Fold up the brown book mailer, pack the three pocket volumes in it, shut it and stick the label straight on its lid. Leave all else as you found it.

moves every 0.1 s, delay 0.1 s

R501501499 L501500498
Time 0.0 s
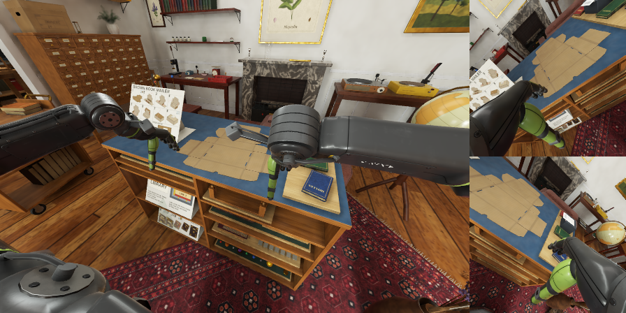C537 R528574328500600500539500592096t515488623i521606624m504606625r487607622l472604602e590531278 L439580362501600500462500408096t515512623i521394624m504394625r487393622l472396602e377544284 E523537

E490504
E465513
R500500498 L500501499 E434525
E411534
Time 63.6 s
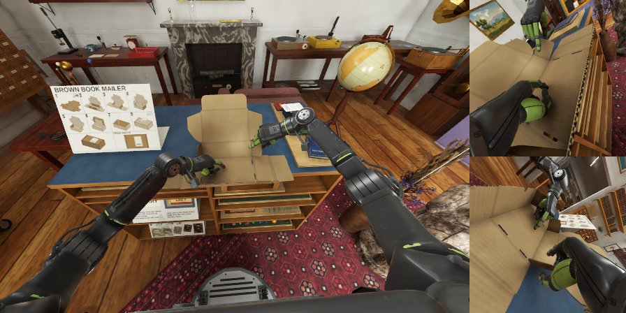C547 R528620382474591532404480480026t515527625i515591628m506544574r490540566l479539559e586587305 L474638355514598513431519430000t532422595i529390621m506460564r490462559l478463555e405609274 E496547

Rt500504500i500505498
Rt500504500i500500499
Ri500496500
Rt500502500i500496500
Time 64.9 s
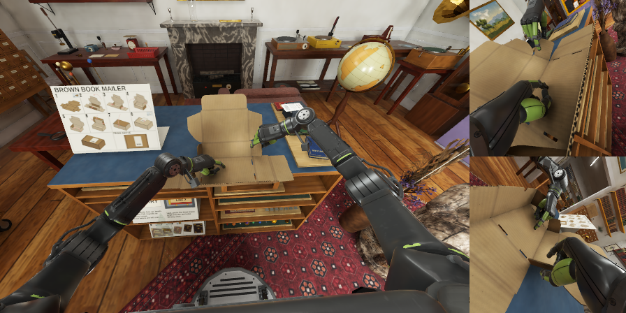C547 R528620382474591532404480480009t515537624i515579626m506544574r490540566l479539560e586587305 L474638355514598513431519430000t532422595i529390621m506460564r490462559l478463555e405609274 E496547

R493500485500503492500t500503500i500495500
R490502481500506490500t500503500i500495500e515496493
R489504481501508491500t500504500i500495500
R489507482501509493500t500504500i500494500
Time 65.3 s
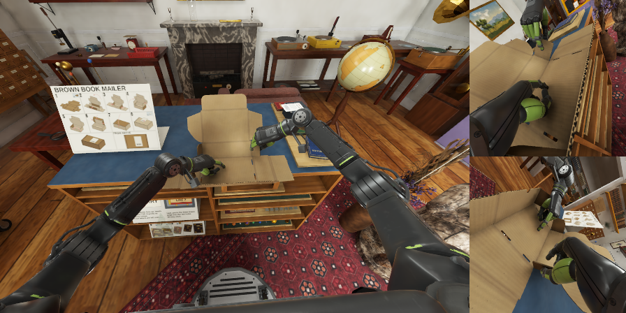C547 R526620376487593533401491486003t515540625i515573626m506544574r490540566l479539560e591587302 L474638355514598513431519430000t532422595i529390621m506460564r490462559l478463555e405609274 E496547

R489509483500511496500i500494500
R489510486501515499500i500494500
R489509489503517501500t500500499i500494500
R489506495504518503500i500494500
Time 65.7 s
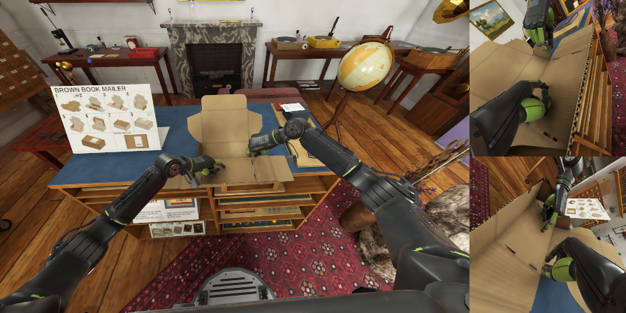C547 R522624369499593537400497505000t515543625i515566626m506544574r490540566l479539560e595590297 L474638355514598513431519430000t532422595i529390621m506460564r490462559l478463555e405609274 E496547

R489502499504518504500t500499500i500494500
R489501502504519504500i500494500 Li499516505
R489501502504519504500i501494500
R488501502504519503500i501493500
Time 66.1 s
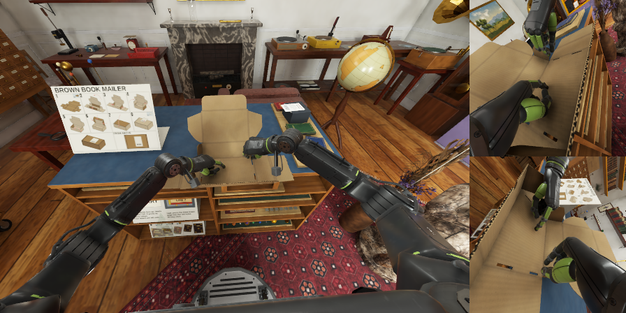C547 R517625370505591542406490531000t515541625i516559626m506544574r490540566l479539560e593595295 L474638356514598513431519430000t532422595i529390621m506460564r490462559l478463555e405609274 E496547

R490502502503518503500i501493500
R494501502502512502500t501507497i501492497
Rt503525490i505476489m500500497r500500498l500500498 Li498516504
R500501500t504532485i506471484r500500497l501500497
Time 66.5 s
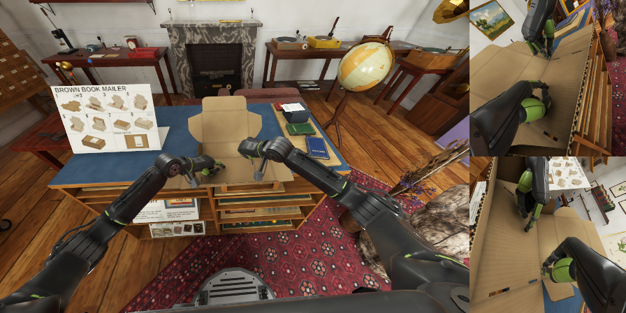C547 R514624371510589544415485550000t515541624i517551626m506544574r490540566l479539560e589599294 L474638356514598513431519430000t532422595i529390621m506460564r490462559l478463555e405609274 E496547

Rt503521491i504482491m500500497r500500497
Rt503512495i503488495m500500497r500500497l501501497
Rt502503498i501497499m500500497r500500497
R500504499t502502498i501498499m500500497r500500497l500500498
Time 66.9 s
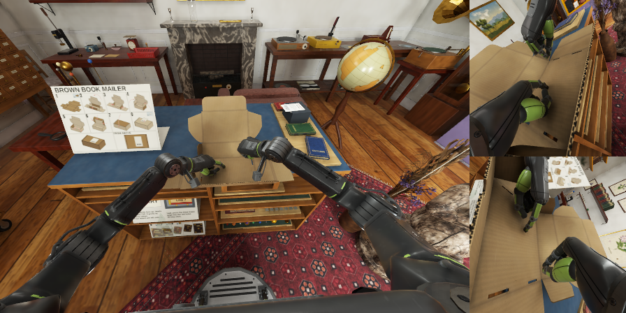C547 R514625371510589544415485550000t514544624i518553626m506544570r490540562l479540556e589599294 L474638356514598513431519430000t532422595i529390621m506460564r490462559l478463555e405609274 E496547

R500507499m500500497r500500497l500500498
R500508499t501503499r500501499l500501499
R500508499m500500499l500501500
R500508498m500500501
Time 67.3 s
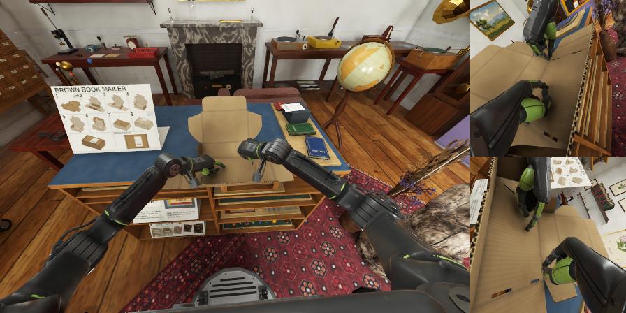C547 R514627370511589544414485550000t514542623i518553626m506544567r490540559l479540554e589600294 L474638356514598513431519430000t532422595i529390621m506460564r490462559l478463555e405609274 E496547

R500508498
R500508499
R500508500
R500505500r499500501
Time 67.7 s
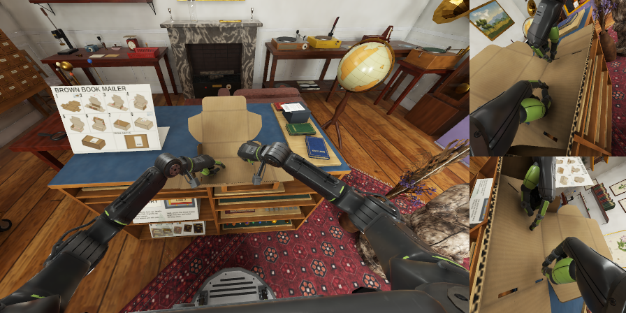C547 R514630370510589544414485550000t514542623i518554626m506544568r490541560l479541554e589601293 L474638356514598513431519430000t532422595i529390621m506460564r490462559l478463555e405609274 E496547

hold
Rl500499501
hold
R500499500
R500488499
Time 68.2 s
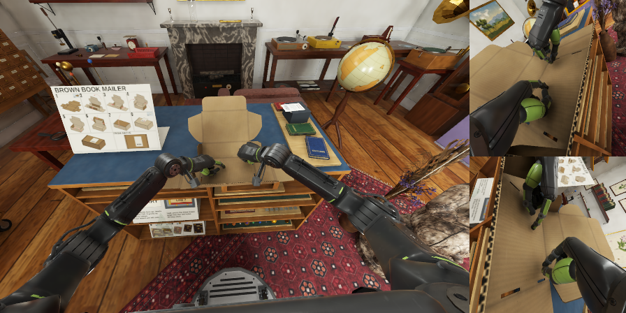C547 R514631370511589544414486550000t514542623i518554626m506544568r490541561l478540555e589601293 L474638356514598513431519430000t532422595i529390621m506460564r490462559l478463555e405609274 E496547

R501474498
R503467498500500501500t500502499
R507468499498500501500
R520475506495499504500
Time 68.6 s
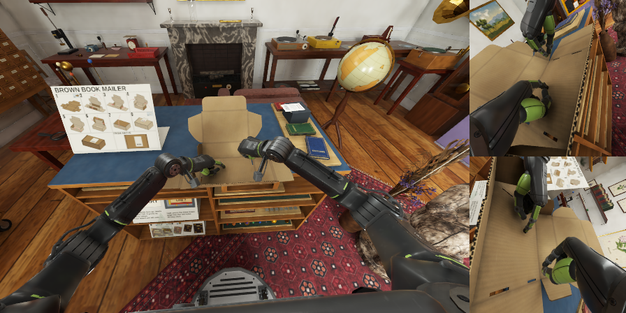C547 R515619369510589544415485550000t514542623i518553626m506544568r490541561l478540555e591597295 L474638356514598513431519430000t532422595i529390621m506460564r490462559l478463555e405609274 E496547

R534484513492499507500t501503499
R544493517489500509500
R547498518488499509500
R547501519489499509500
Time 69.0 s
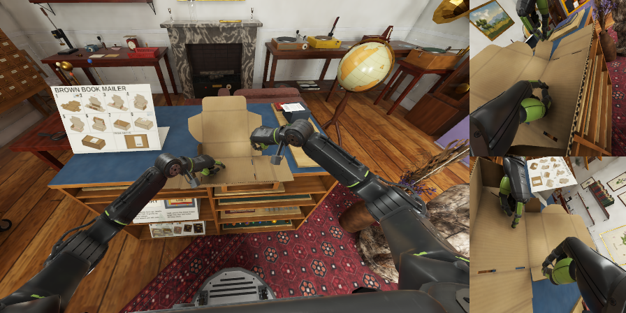C547 R529613374500595532416483551000t514542623i518553626m506544568r490541561l478540555e600590294 L474638356514598513431519430000t532422595i529390621m506460564r490462559l478463555e405609274 E496547

R547501519489499510500
R547502519488500510500
R544502518489500509500
R528501511493499506500
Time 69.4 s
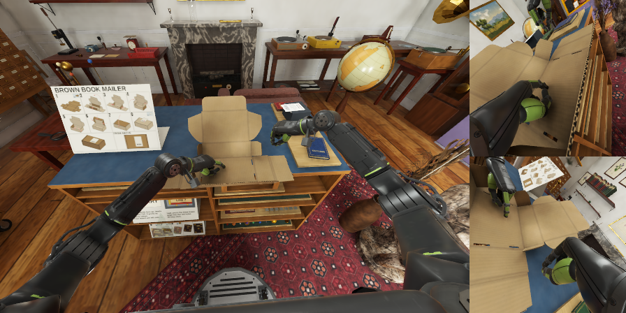C547 R549614381486598516418480554000t514542623i518553626m506544568r490541561l478540555e601586295 L474638356514598513431519430000t532422595i529390621m506460564r490462559l478463555e404609274 E496547

hold
R500501500
hold
Rt501505498
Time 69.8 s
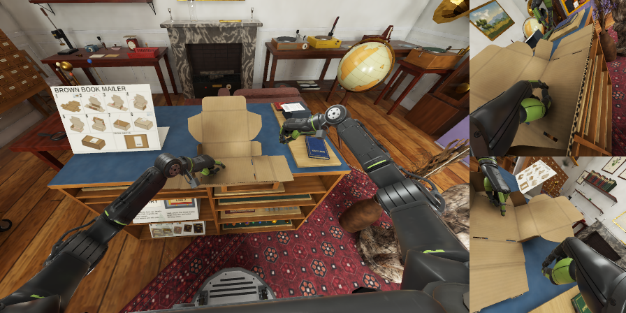C547 R554614383482598512418479554000t514542623i518553626m506544568r490541561l478540555e600585296 L474638355514598513431519430000t532422595i529390621m506460564r490462559l478463555e404609274 E496547

Rt509503499i499510502m500499505
Rt532517491i499539502m499504530r500498514l500500503
Rt544531478i503570488m497541556r498516548l500501526
Rt536541466i509571473m497596537r493566556l490531548
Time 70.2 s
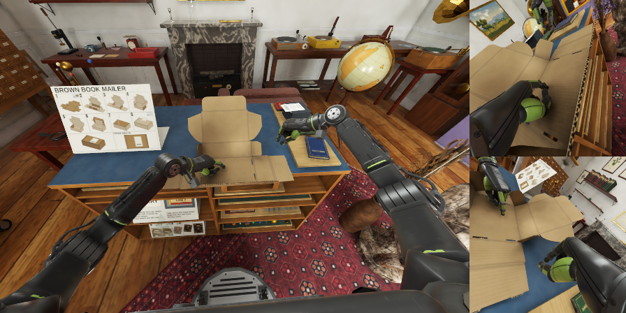C547 R554614383482598512418479554000t546558615i517595627m505550603r490538582l479538563e600585296 L474638356514598513431519430000t532422595i529390621m506460564r490462559l478463555e404609274 E496547

Rt511544459i510550469m499602501r493599523l479575531
Rt496532469i507524480m502560482r495584488l480579501
Rt492517484r499541478l488548482
Rt497503498i501499501m501495504r500511491l498515488
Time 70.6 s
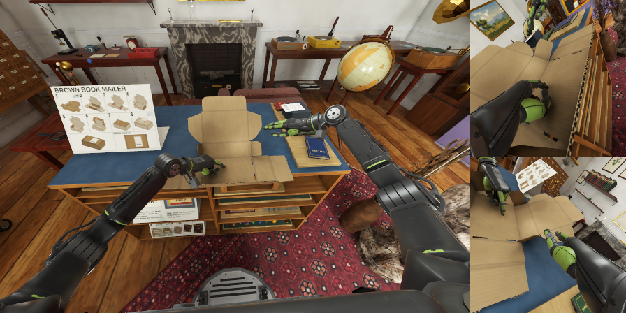C547 R554614383482598512418479554028t557602574i527643598m504647609r482640602l458618590e600585296 L474638355514598513431519430000t532422595i529390621m506460564r490462559l478463555e404609274 E496547

Rt500494507i502490511m500458518r501480513l501496503
Rt494485515i502476520m500408500r505425516l507459517
Rt483481517i501473518m501405454r507400478l517424498
Rt480484512i501485509m502444439r506426443l518429465
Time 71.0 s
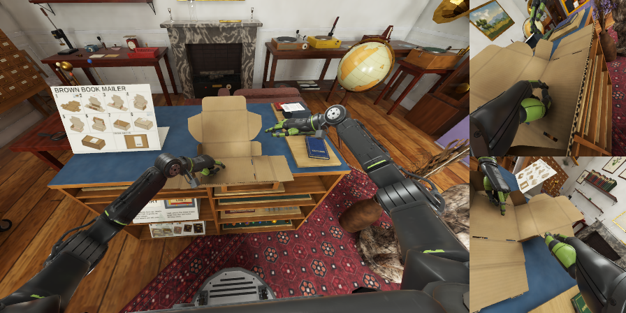C547 R554614383482598512418479554000t549588589i529621617m505553607r487565614l473576603e600585296 L474638355514598513431519430000t532422595i529390621m506460564r490462559l478463555e404609274 E496547

Rt485491505i500490504r503472448l505462454
Rt492497501i500494503l506493469
Rt498498500m500500496r500500494
Rt500498500i500498501r500501496l501500496
